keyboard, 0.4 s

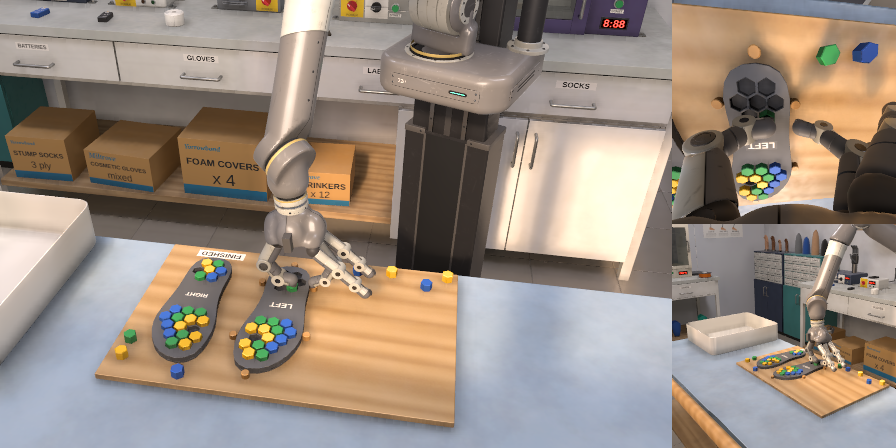R -53 819 1003, 10 100 -2, 98 -10 -16, 20, tips 0 -22 157, 30 124 158, 0 21 160, -30 124 158. Base. Camera 862, 1 56 83, 100 -1 0

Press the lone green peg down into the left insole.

> a2 f11 w1
